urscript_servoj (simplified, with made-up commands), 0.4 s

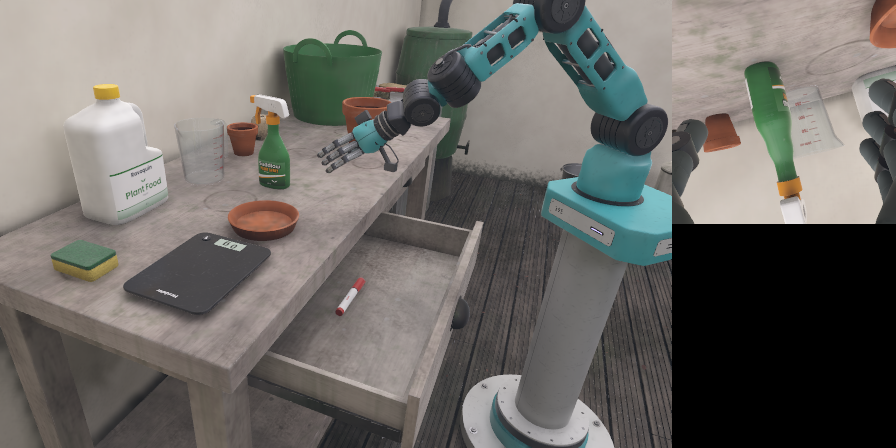R joints 4 44 93 27 -1 -50, 671 -188 994, 58 -50 -64, 75 63 19, 89, tips 0 -53 122, 19 52 123, 0 51 123, -19 52 123. Camera 1063 767 1361, -34 -82 -46, -93 36 3
servoj([0.0746, 0.7669, 1.6239, 0.4736, -0.0142, -0.8727])
rq_move(40)
set_thumb([0.000, -0.053, 0.122])
set_index([0.019, 0.052, 0.123])
set_middle([0.000, 0.051, 0.123])
set_ring([-0.019, 0.052, 0.123])

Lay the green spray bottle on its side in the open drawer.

servoj([0.1752, 0.8904, 1.3546, 0.4900, 0.0609, -1.1709])
rq_move(39)
set_middle([0.000, 0.052, 0.124])
